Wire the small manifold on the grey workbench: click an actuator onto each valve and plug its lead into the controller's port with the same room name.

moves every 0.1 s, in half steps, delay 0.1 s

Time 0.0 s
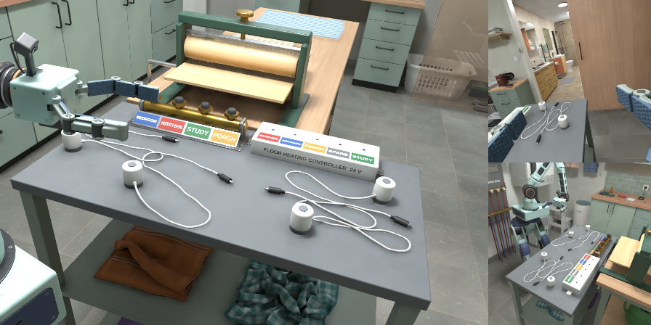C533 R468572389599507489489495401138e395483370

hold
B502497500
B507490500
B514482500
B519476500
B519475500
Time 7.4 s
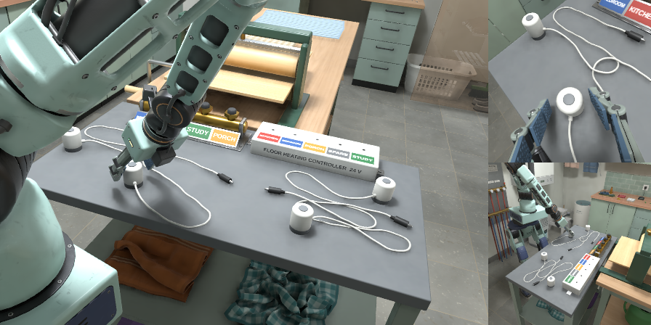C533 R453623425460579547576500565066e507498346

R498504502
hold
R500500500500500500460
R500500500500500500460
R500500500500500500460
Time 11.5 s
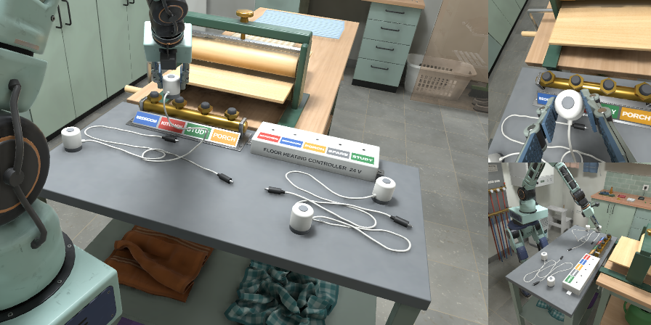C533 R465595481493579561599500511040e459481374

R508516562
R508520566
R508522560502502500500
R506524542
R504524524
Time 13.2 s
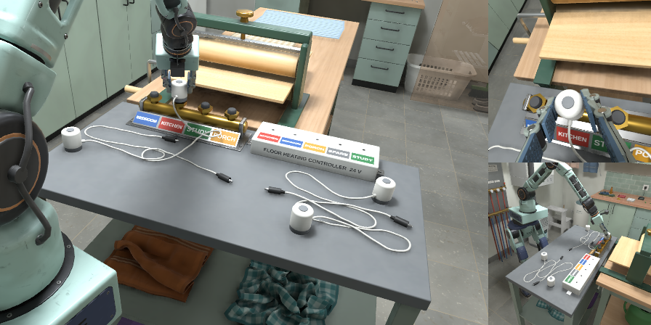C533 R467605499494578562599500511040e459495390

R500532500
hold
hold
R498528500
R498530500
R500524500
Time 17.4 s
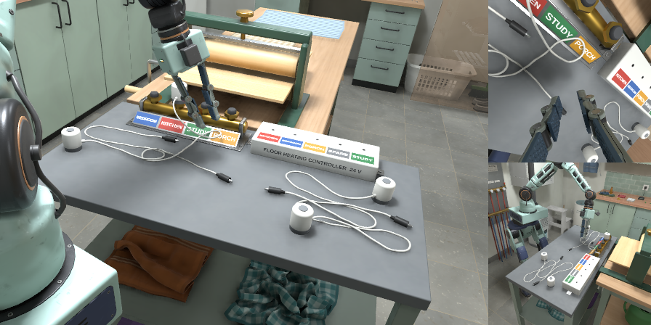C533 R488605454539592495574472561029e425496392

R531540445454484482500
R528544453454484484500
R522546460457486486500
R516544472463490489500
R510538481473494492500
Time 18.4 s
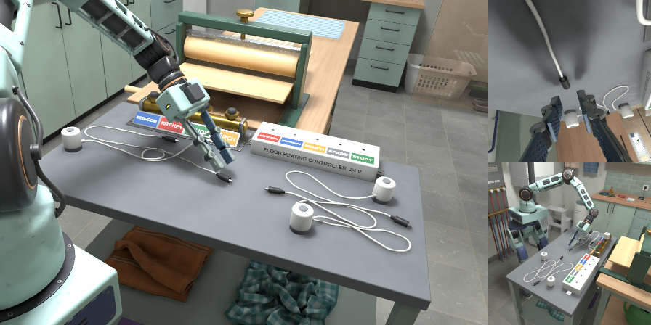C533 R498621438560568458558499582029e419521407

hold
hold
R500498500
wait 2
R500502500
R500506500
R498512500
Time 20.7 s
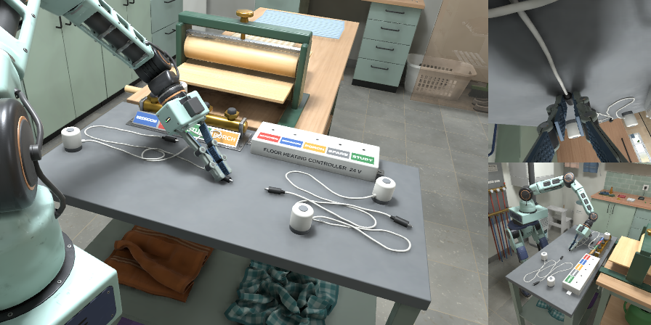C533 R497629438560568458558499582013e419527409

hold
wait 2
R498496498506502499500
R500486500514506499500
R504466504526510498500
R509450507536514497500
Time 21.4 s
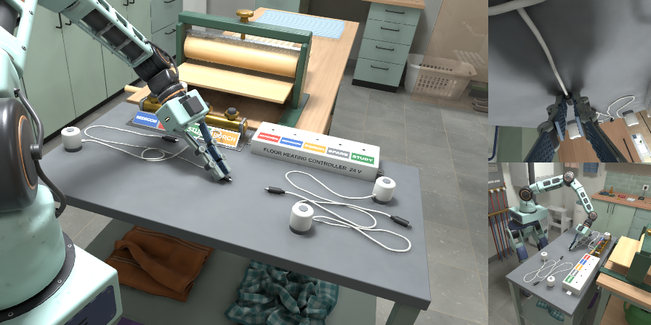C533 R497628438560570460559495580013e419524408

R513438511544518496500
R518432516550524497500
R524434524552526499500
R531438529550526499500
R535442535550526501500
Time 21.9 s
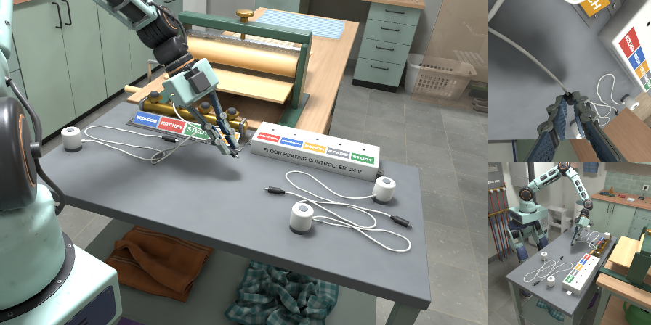C533 R501612442555581482572464559013e418505398

R538446539553526503500e533448465
R542454540551526505500e542456472
R544460546551526509500e542466478
R547470552549526512500e549476485
R549478554549526514500
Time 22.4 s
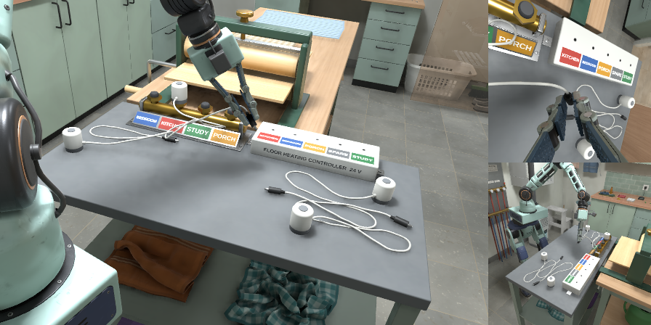C533 R512598453549586509585450518013e427493390

R549492556550528515500
R547506554550526517500
R541522552550526517500
R534532547548524520500
R523538536542522522500
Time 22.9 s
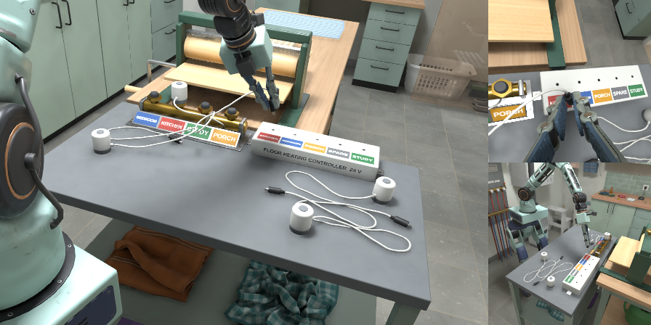C533 R525597467542583537590466474013e445491389

R517538527538518523500
R510536519534516521500
R505532516530514517500
R501518512521510512500
R499506506511502507500
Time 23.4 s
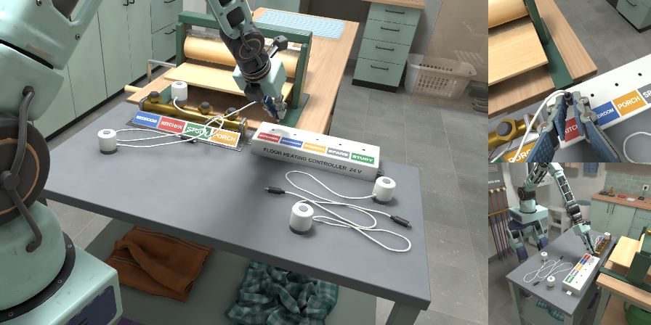C533 R530607474536574556587495451013e474493382

hold
hold
R498500500500500500500
hold
R498502500
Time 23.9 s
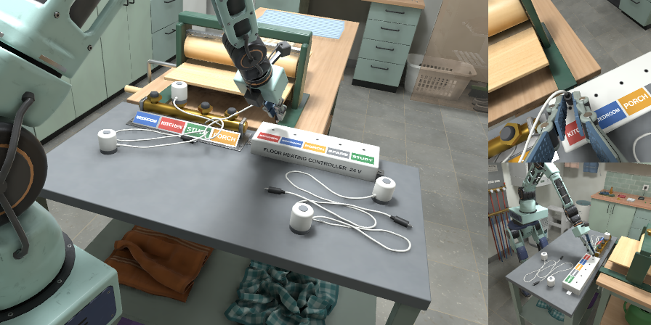C533 R530607475535573559586500450013e480493378

R496510502
R492516503
R490520503
R492524501
R498522500
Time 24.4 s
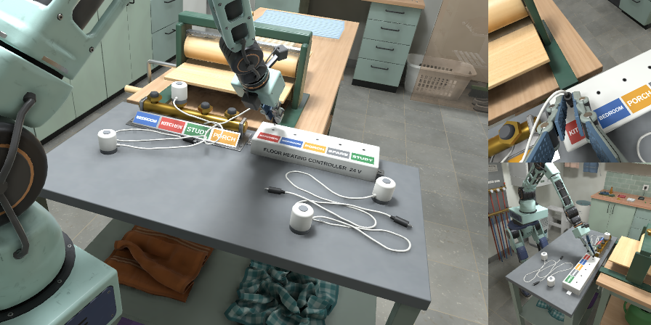C533 R528610475535573559586500450013e481495380

R500518500
R500512500
R500512498
hold
hold
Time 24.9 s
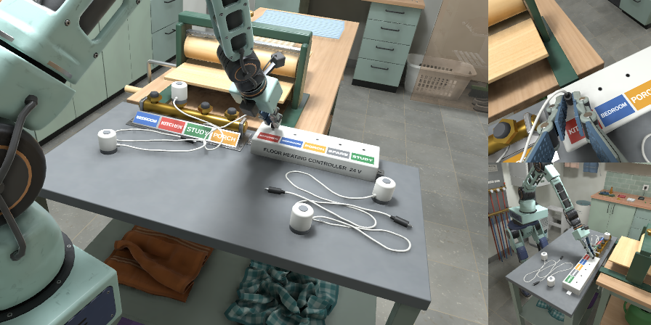C533 R528614476535572560586500449013e484497380

R498512498
R498518498
R498524498e514514503
R498530498
R498536496
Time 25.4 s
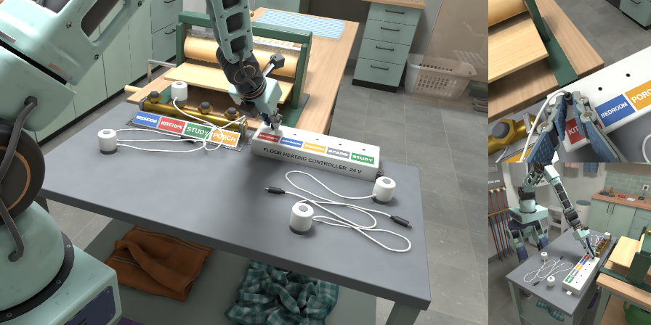C533 R528614476536571560586499449013e485498380

R498538496
hold
hold
hold
R498538498
R498542496
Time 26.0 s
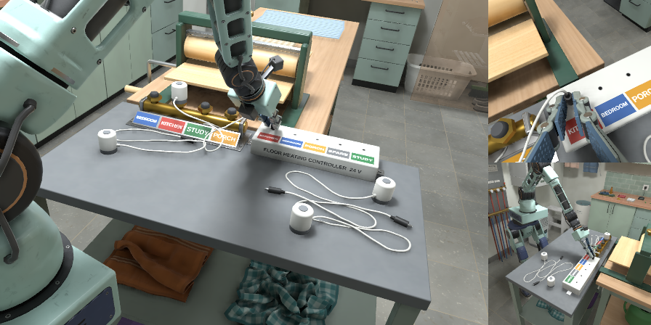C533 R528615475536570561586500449013e487499379

R498546496
R497550494
R497550494
hold
hold
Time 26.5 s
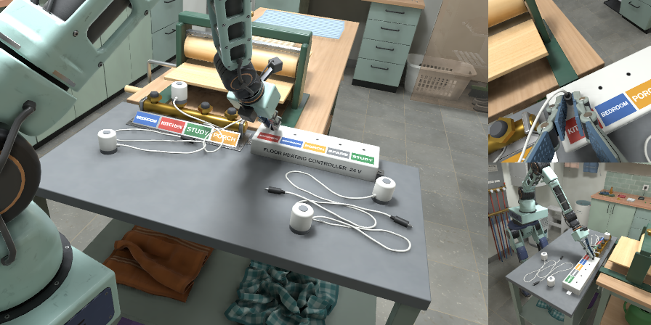C533 R528615475537569562586499449012e489500379

hold
R497548494
hold
R498538496
R498526496
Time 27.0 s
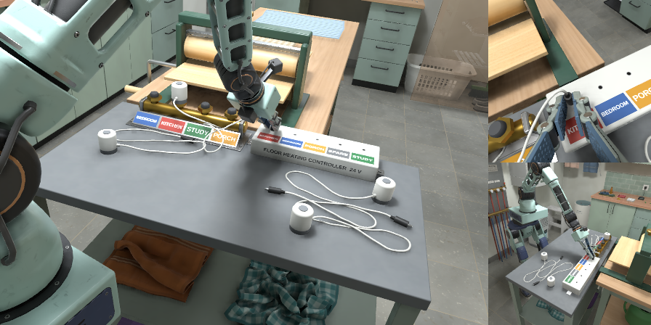C533 R528616475537569562586500449012e489500379

R498510498
R498498500
R498496498
R498496498
hold
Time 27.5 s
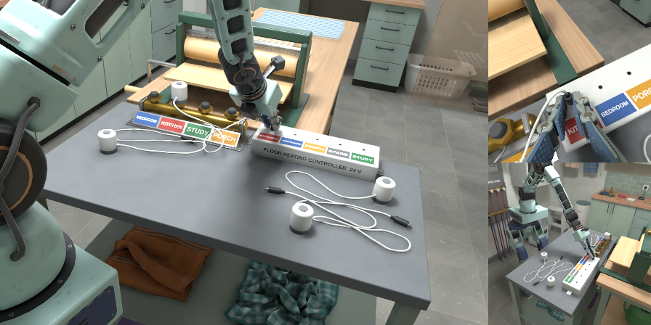C533 R528616476535573559586500449013e485498380

hold
R500498500
hold
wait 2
R500498498500500500512
hold
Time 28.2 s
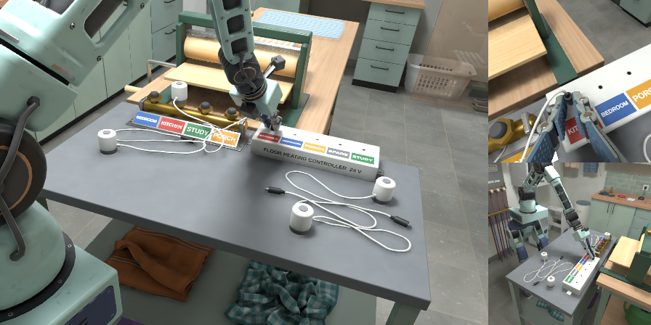C533 R528616476535573559586500449013e485498380

hold
R500502500
R498500498
R493490491
R482476480
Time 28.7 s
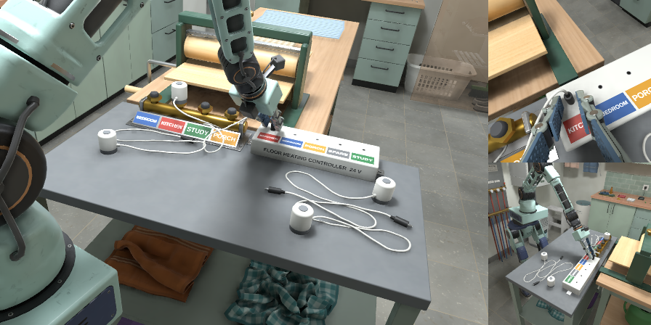C533 R528615475535573559586500450025e485498380

R465468469500498500500
R444464463498494500500
R424466457496492500500
R404472459496490502512
R390482460496488502500
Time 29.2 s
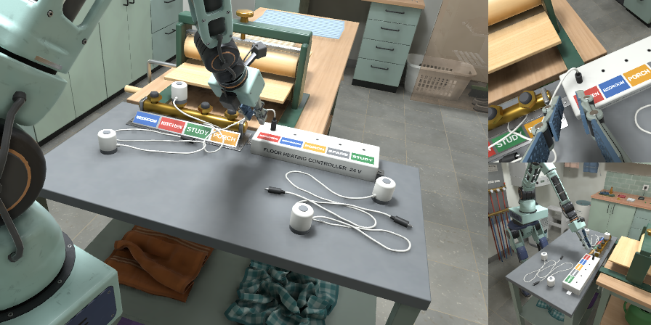C533 R514606466532573560588499453025e479488372

R384490463496488502531
R378496467498486502500
R379498469498486500520
R381502471496488500500e445480493
R377502473496488502500e445482497
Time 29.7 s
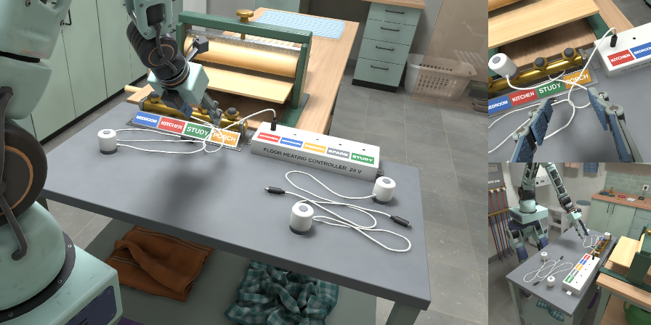C533 R482604456525575562593499464066e468479365

R379504473498486502500e454486498
R381508475498486502500e460492504
R379512477498486500500e463498509
R382514481498486500500
R388520486498488502500
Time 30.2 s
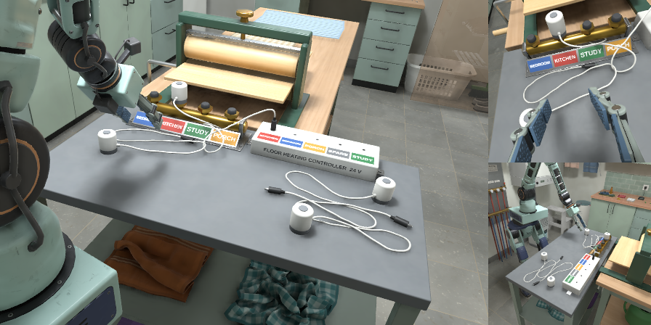C533 R449606449516576563597499476066e455476365

R399526493498488502500
R418528502498490500500
R444522505500492500500
R472512503500496502500
hold
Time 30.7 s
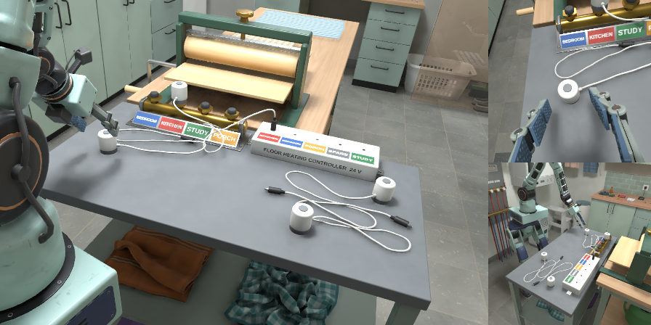C533 R427612448511577563599499484066e448480375

hold
hold
R503506508
R505514516
R508526525
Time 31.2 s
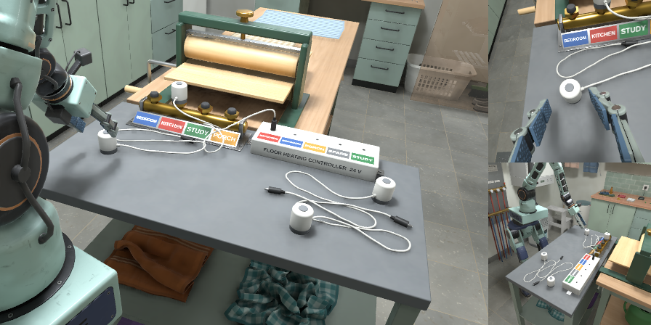C533 R427613449510577563599500484066e449481376

R509534533
R509536533
R507534530500498500500
R504526522
R501520516
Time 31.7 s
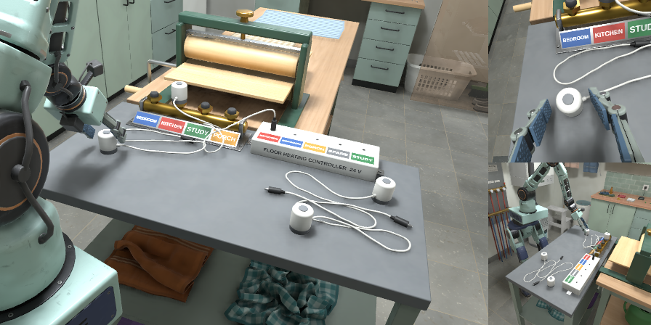C533 R429622457510577563599500485066e452489386

R501510508
hold
hold
R500500500500500500460
R500500500500500500460
R500500500500500500460
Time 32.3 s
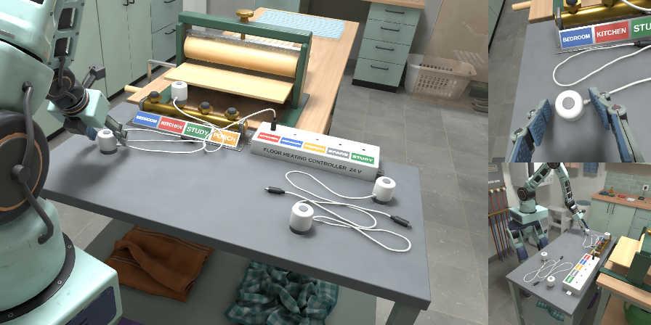C533 R429623458510577563599500485066e453492389

R500500500500500500460
R500500500500500500460
R500500500500500500490
R500500500500500500490
R500500500500500500490
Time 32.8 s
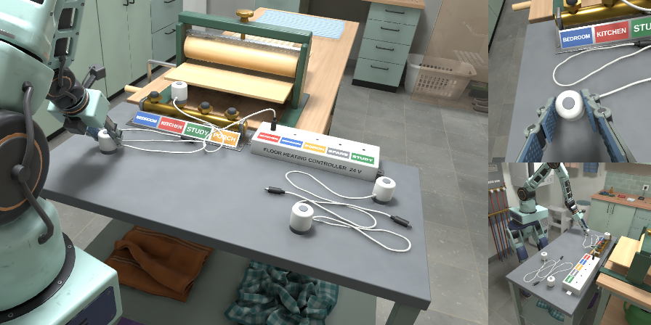C533 R429623458510577563599500485040e453492389

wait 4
R500486502500506500500
R503468506498512500500
R505444516496522500500
R511424529496530500500
R513416551498536500500
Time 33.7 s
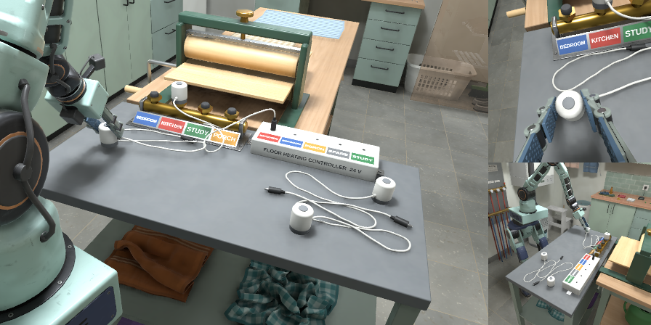C533 R430617460515578561597500476040e449487384

R519418571500542500500
R526438586500544500500
R528464590502542498500
R530486584504536498500
R526498566506526497500
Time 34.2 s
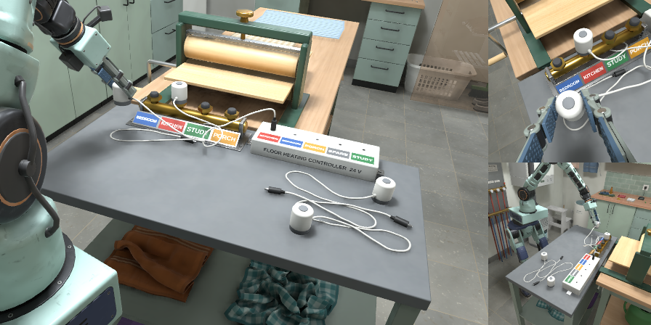C533 R435599479536578550582500442040e443488385

R517500537506514497500
R505500514
hold
R500498498500500500500
hold
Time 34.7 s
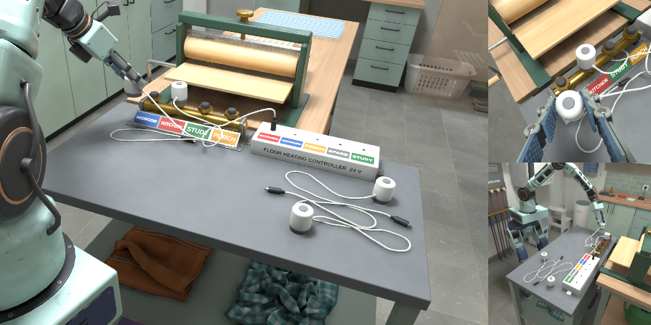C533 R439599488543577547574500432040e441494392

hold
R505500512
R514500525
R526502540
R533504553
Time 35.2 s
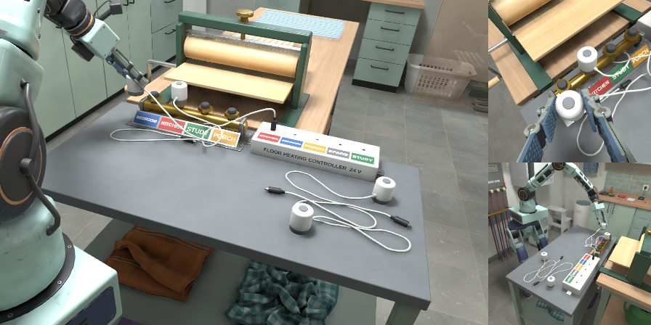C533 R440598491544577547573500432040e442495393

R533506557
R531508553
R519514536
R510520519
R505520506
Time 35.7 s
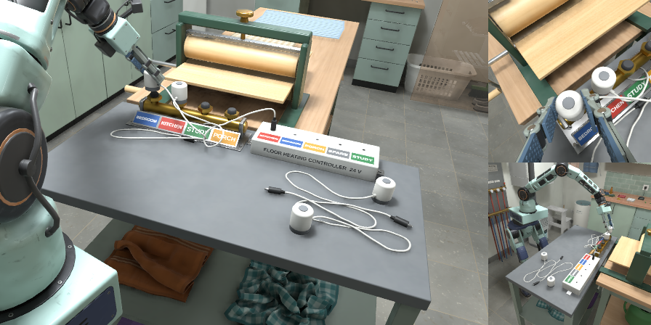C533 R448601504543577546573500432040e445504400

R500516502
R498514498
R498512500
hold
R500510500
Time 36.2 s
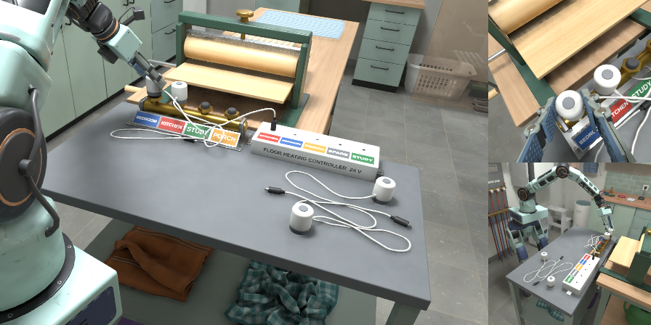C533 R448604505544576547573500432040e445506402

hold
hold
R500516500
R500522500
R500530500
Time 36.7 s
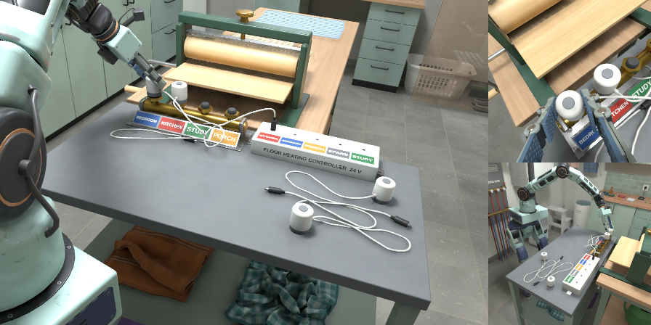C533 R448605505544576547573500432040e445506402

R500538498
hold
hold
R500522500
R500514502
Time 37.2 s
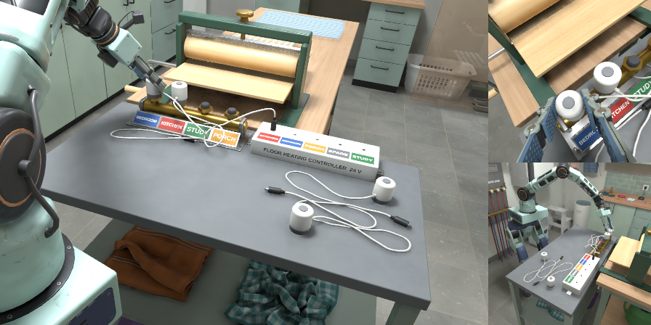C533 R448606505544576548573501432040e444507402

R500506502
R500496504
hold
R498494502
hold
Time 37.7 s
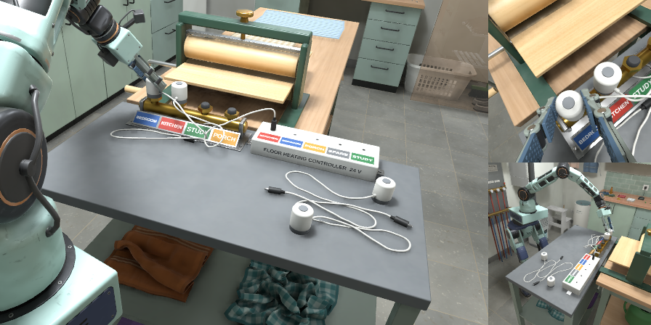C533 R448606505544577547573500432040e445507402

hold
R500500500
hold
hold
hold
R500500500500500500516
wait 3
R498496498
